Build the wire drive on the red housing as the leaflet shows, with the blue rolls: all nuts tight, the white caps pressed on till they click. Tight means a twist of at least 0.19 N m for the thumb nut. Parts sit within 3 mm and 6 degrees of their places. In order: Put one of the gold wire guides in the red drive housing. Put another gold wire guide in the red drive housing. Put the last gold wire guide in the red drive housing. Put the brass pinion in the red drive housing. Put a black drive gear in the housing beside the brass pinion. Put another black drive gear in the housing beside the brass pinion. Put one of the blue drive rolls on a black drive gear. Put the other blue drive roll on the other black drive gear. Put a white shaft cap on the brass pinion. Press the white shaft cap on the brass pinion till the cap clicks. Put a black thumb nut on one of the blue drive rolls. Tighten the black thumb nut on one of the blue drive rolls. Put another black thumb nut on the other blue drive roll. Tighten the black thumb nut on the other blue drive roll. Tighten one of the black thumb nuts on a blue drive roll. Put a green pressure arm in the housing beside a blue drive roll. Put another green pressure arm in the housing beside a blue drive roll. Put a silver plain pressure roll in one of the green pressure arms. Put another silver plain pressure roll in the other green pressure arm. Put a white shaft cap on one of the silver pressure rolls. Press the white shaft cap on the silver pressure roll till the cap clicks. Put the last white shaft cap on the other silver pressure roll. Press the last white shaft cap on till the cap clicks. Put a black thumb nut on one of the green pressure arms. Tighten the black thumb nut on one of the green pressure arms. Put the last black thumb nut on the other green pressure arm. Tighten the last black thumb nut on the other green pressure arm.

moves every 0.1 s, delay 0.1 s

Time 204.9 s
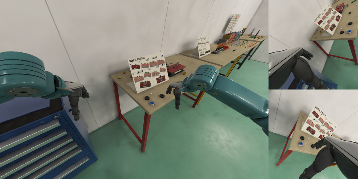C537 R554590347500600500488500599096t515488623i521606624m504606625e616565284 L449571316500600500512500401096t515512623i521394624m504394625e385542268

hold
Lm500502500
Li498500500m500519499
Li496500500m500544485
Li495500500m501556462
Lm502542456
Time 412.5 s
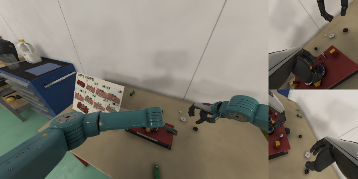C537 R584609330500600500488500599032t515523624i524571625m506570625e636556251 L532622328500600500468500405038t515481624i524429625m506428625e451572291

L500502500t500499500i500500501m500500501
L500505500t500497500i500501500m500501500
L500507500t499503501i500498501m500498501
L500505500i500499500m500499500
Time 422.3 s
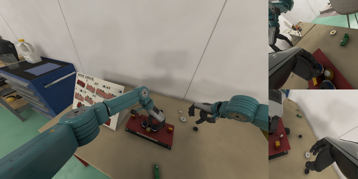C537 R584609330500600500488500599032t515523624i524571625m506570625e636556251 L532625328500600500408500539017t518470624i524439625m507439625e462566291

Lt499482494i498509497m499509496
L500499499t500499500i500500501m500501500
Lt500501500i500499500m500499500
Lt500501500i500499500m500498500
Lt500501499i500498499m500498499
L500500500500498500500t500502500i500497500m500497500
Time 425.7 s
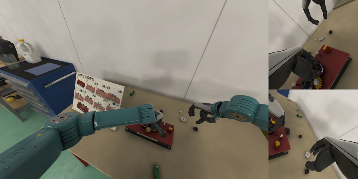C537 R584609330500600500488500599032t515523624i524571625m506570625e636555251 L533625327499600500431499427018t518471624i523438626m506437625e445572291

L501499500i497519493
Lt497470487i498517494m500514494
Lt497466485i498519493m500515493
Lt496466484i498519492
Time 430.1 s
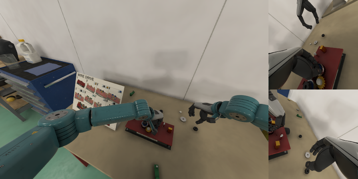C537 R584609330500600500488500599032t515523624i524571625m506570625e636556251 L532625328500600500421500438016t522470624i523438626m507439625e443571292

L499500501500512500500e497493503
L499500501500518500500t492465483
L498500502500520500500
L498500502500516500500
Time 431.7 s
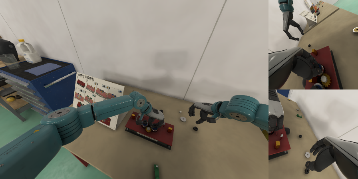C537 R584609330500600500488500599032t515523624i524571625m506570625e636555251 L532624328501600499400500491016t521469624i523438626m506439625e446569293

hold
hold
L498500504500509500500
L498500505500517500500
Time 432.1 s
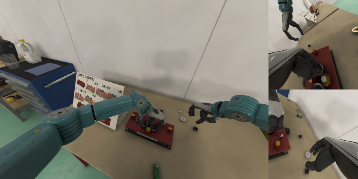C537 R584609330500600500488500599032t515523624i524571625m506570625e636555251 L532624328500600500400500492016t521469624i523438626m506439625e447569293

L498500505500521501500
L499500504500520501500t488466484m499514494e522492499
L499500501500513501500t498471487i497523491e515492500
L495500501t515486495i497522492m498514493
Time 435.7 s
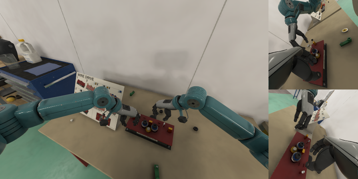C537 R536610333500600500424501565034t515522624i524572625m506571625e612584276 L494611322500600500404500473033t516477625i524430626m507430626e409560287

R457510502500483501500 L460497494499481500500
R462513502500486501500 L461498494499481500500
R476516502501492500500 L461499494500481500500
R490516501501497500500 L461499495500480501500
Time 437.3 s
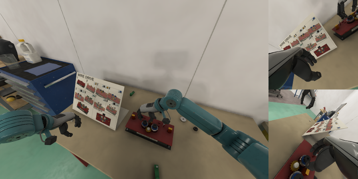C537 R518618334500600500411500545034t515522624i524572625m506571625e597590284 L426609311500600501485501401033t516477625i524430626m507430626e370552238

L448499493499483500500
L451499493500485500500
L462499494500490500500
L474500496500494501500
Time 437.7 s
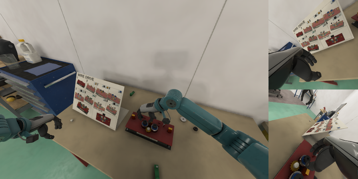C537 R518618334500600500411500545034t515522624i524572625m506571625e597590284 L405609308500600500508500400033t516477625i524430626m507430626e368547225

L487500498500497501500
hold
hold
hold
R500506500500498500500
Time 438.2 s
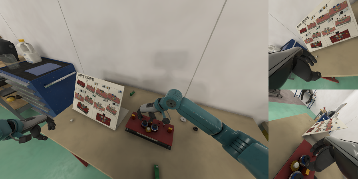C537 R518618334500600500411500545034t515522624i524572625m506571625e597590284 L401609307500600500512500401033t516477625i524430626m507430626e368545221

R499513500499497500500
R499516500499497500500
R500514500500497500500
R500509500
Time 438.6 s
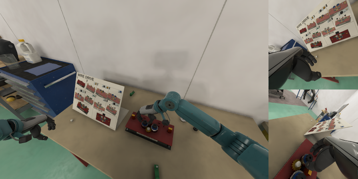C537 R518623334500600500409500542034t515522624i524572625m506571625e597590284 L401609307499600500512500401033t516477625i524430626m507430626e368545221

hold
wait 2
Rt500504500i500496500m500496500
hold
Rt500504500i500496500m500496500
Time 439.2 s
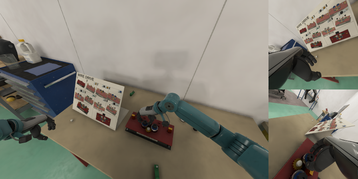C537 R518625334500600500409500541033t515523624i524571625m506571625e596591283 L401609307499600500512500401033t516477625i524430626m507430626e368545221

Rt500504500i500496500m500496500
Ri500496500m500496500
Rt500499500i500496500m500496500
Rt500498500i500496500m500496500
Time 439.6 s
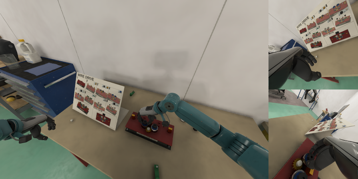C537 R518625334500600500409500541023t515527624i524565625m506565625e596591283 L401609307499600500512500401033t516477625i524430626m507430626e368545221

Ri500496500m500496500
Ri500495500m500501500
Rt501513497i499495498m500495498
Rt502523494i498491497m500491496 L500500500
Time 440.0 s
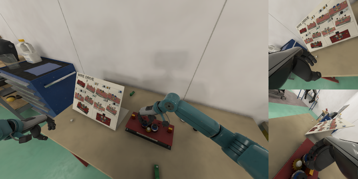C537 R518625334500600500409500541022t515525624i524562626m506563625e596591283 L401609307500600500512500401033t516477625i524430626m507430626e368545221

Rt501518495i498493497m500492497
R500500500500504500500t501519494i498491496m499492496
R500500500500512500500t502522493i498489496m499490496
R499499500500518500500t502523492i498488496m499489495
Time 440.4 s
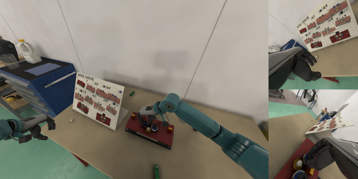C537 R518625334500600500411500545018t515529624i524562625m506562625e597591283 L401609307499600500512500401033t516477625i524430626m507430626e368545221

R499499500500520500500t503524492i498487496m500488495
R499500500500521500500t505526490m500487494
R500500500500521500500t507530488i497486495m499485493
R500500500500520500500t509533486i497485494m498483492
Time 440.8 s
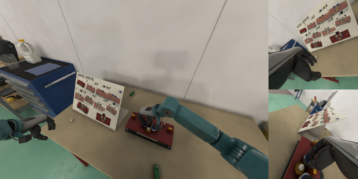C537 R518625333500600500427500568017t510529624i524559625m507562625e595594280 L401609307499600500512500401033t516477625i524430626m507430626e368545221

R500500500500520499500t511534485m498481491
R500499500500517499500t514534485
hold
hold
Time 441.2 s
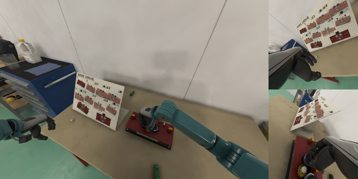C537 R518625333500600500446501584014t507531623i525558624m504562625e592598279 L401609307500600500512500401033t516477625i524430626m507430626e368545221

Rt517533486i496485494
R500499500500501500500
hold
R500499500500502500500t518533485i496485493
R500499500500509500500
R500500500500516500500t519534485i496484493
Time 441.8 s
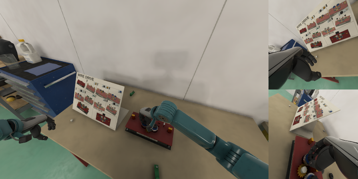C537 R518625333500600500448500585014t507531623i525558625m504562625e591598278 L401609307499600500512500401033t516477625i524430626m507430626e368545221

R500499500500520500500
R499499500500520499500
R499499500500514499500t521533485i495484493
hold
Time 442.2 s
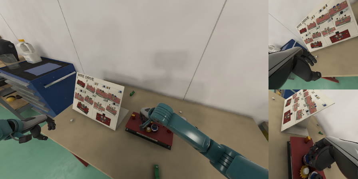C537 R518625333500600500471500596013t506531623i526558624m504562625e586601277 L401609307499600500512500401033t516477625i524430626m507430626e368545221

Rt523534484
hold
hold
Rt524534483i495483492m501481490
hold
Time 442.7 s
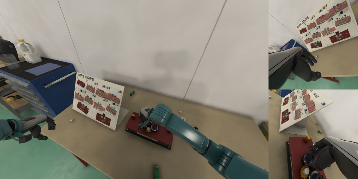C537 R518625333500600500472500596014t507531623i525558624m504562625e585602277 L401609307499600500512500401033t516477625i524430626m507430626e368545221

hold
R500498500
Rt493522490i497486495m504482492
Rt489508498m504484493
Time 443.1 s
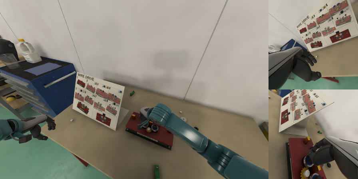C538 R517625333500600500473500596000t532556612i522554623m501558624e585602277 L401609307500600500512500401033t516477625i524430626m507430626e368545220

Ri498487495
Rm501484492
Ri499485493
R500499494t492504498
Rt491500501i499489495m498488493
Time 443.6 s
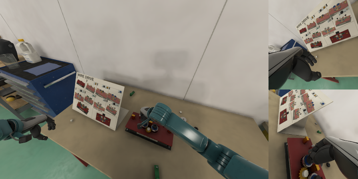C538 R518624334500600500474500596000t530557614i522556624m507557625e585602277 L401609307500600500512500401033t516477625i524430626m507430626e368545220

R501498495t489486507i500500499m499499498
Rt488472509i500511502m500509500
R502498497t487469508i501513502m501511500
R503499498t487471507i501511501m501510500
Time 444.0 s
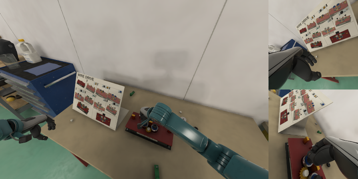C537 R517623334500600500473500596000t528548618i523562625m506563625e585602278 L401609307500600500512500401033t516477625i524430626m507430626e368545221

Rt488474506m500505501
Rt487481503i500501500
Rt494495501m500499500
Rt499504500i500499500m500499500
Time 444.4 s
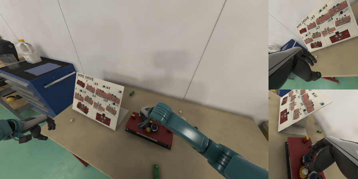C537 R518624334500600500474500596037t513517624i524570626m506570625e585602278 L401609307499600500512500401033t516477625i524430626m507430626e368545221

Rt503507500
Rt503506500
hold
Rt501500500i500501500m500501500
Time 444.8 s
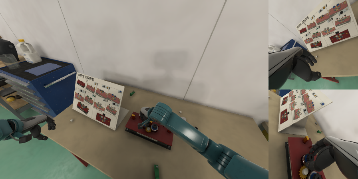C537 R518624334500600500473500596030t515524624i524569626m506569625e585602278 L401609307499600500512500401033t516477625i524430626m507430626e368545221

R500499500t500499500
hold
R500493500
R500486500
R507482498
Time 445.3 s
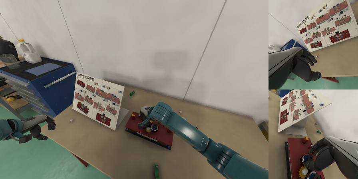C537 R518622334500600500473500596031t515523624i524570626m506570625e585601278 L401609307499600500512500401033t516477625i524430626m507430626e368545221

R517481494
R530483489
R541487485
R547491483
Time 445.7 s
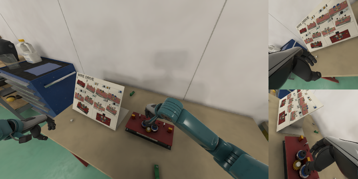C537 R527615331500600500473500596031t515523624i524570626m506570625e590599278 L401609307500600500512500401033t516477625i524430626m507430626e368545221

R549493482
R549494482500499500500
R550496482
R550497482
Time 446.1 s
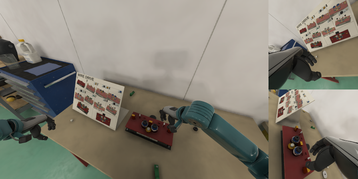C537 R547612323500600500473500596031t515523624i524570626m506570625e609594267 L401609307500600500512500401033t516477625i524430626m507430626e368545221

R550497482e549456458
R545498484e545444462
R537498486e533449466
R532498488e516476464
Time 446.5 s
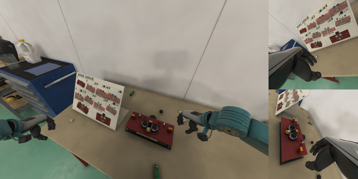C537 R567610317500600500472500596031t515523624i524570626m506570625e629576250 L401609307500600500512500401033t516477625i524430626m507430626e368545221

R536499487500499500500e499508454
R545499484e491520445
R552499482
R553499481
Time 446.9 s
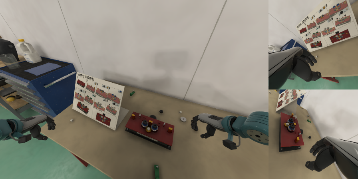C537 R583609311499600501471499596032t515523624i524570626m506570625e631574231 L401608307500600500512500401033t516477625i524430626m507430626e368545221

R551500482
R550500482
R548500483
R545500484
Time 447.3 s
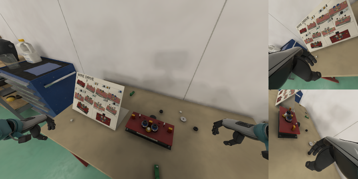C537 R604609303499600501471499596032t515523624i524570626m506570625e626577213 L401608307500600500512500401033t516477625i524430626m507430626e368545221

R536500487
R525500491
R513500495
R505500498
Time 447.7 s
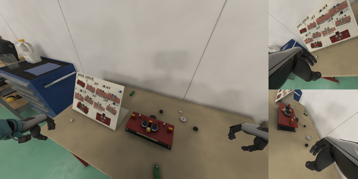C537 R618609299499600501471499596032t515523624i524570626m506570625e623578207 L401608307500600500512500401033t516477625i524430626m507430626e368545221

R501500500
hold
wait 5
R500501500 B501501501
B505503508
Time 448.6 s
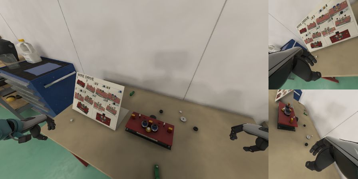C537 R618609299500600500471500596032t515523624i524570626m506570625e623577207 L401608307499600500512500401033t516477625i524430626m507430626e368545221

B511507520
B519513533
B526518544
B531521553
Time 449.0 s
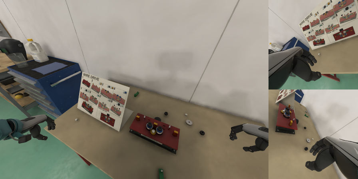C537 R618609299500600501471499596032t515523624i524570626m506570625e623578207 L400608307499600500512500401033t516477625i524430626m507430626e367545221

B535524562
B538528568
B541530573
B542531575
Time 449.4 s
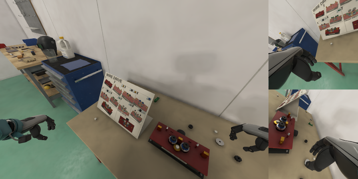C537 R618610299500600500471500596032t515523624i524570626m506570625e623577207 L400608307499600500512500401033t516477625i524430626m507430626e367545221

B542531576
B541530574
B539528570
R500499500 B536526564
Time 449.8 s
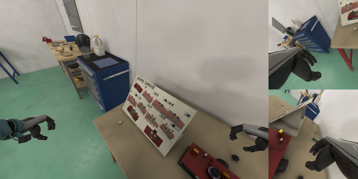C537 R618609299500600500471500596032t515523624i524570626m506570625e623577207 L401608307499600500512500401033t516477625i524430626m507430626e368545221

B532523557
B527519547
B521514537
B514509525
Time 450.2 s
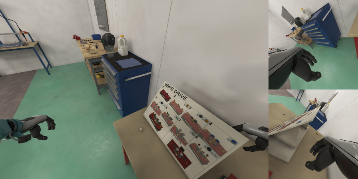C538 R618609299500600500471500596032t515523624i524570626m506570625e624577207 L401609307500600500512500401033t516477625i524430626m507430626e368545220

B507504513
L501499499
hold
hold
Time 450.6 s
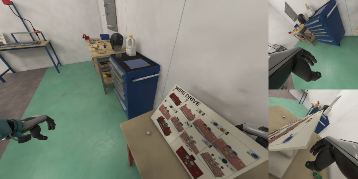C537 R618609299500600500471500596032t515523624i524570626m506570625e624577207 L401608307500600500512500401033t516477625i524430626m507430626e368545221

hold
R500499500t500501500i500498500m500499500
R500494500500503500500t500503499i500497499
R501489500500507500500t500507499i500495499m500497499
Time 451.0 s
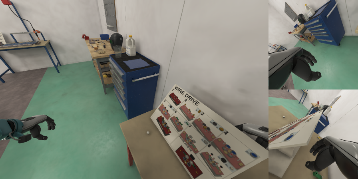C537 R618609299500600500471500596031t515523624i524570626m506570625e623577207 L401608307500600500512500401033t516477625i524430626m507430626e368545221

R503483502500512500500t500501500i500500499m500499500
R505480504500516500500i500501500
R508480505500518500500
R510482506500519500500
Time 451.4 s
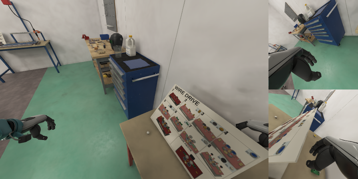C537 R619603299500600501487499599026t515526624i524567625m506568625e624577208 L401608307499600500512500401033t516477625i524430626m507430626e368545221

R512486507500519500500
R513489508500519500500
R514492509500519500500
R514495509500519500500
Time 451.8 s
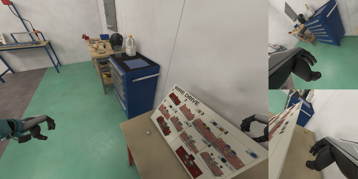C537 R624596302500600500514500599028t515525624i524568625m506568625e626575211 L401608307499600500512500401033t516477625i524430626m507430626e368545221

R514497508500519500500
R514499508500519499500
R513500508500519499500
R513502509500519500500e508490511
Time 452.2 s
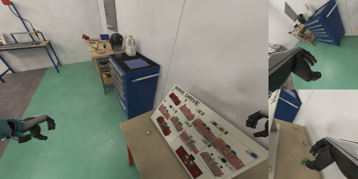C537 R630595306500600500541500591028t515525624i524568625m506568625e629574216 L401608307499600500512500401033t516477625i524430626m507430626e368545221

R513503508500519500500e507491512
R512505507500519500500
R511506507500519500500
R511507507500519499500
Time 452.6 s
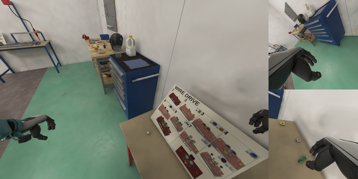C537 R635596309500600500564500576028t515525624i524568625m506568625e632571221 L401608307499600500512500401033t516477625i524430626m507430626e368545221

R511508507500519499500
R510510506500519500500
R509511505500519500500
R508511505500519500500e506488516
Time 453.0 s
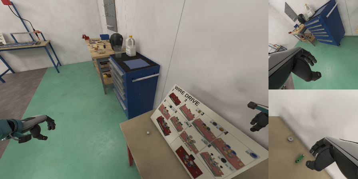C537 R640600312500600500583500556028t515525624i524568625m506568625e634568228 L401608307499600500512500401033t516477625i524430626m507430626e368545221

R507512505500519500500
R506513504499519500500
R506513504500519500500
R506514504500519500500
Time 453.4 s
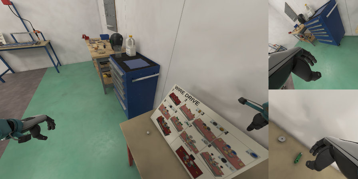C537 R643604314500600500595500531028t515525624i524568625m506568625e636563235 L401608307499600500512500401033t516477625i524430626m507430626e368545221

R505515503500519500500
R504515503500519500500
R503516503500518500500
R503517503500518500500
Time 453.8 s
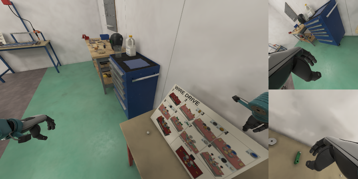C537 R645611315500600500600500503028t515525624i524568625m506568625e637557243 L401608307499600500512500401033t516477625i524430626m507430626e368545221

R505517501500519500500e496436541
R506517500500520500500
R502520501500520500500
R500521502500519500500
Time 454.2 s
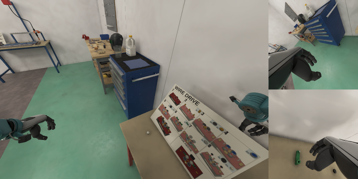C537 R647618316500600499597500476028t515525624i524568625m506568625e635535259 L401608307499600500512500401033t516477625i524430626m507430626e368545221

R500523502500518500500
R501523501501516500500
R500521500501511500500
R500517500500505501500e492504515
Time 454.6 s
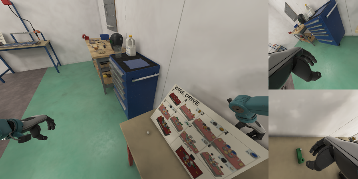C537 R647628317500600500588500452028t515525624i524568625m506568625e628534273 L401608307499600500512500401033t516477625i524430626m507430626e368545221

R500510500500502501500
hold
R500501500
hold
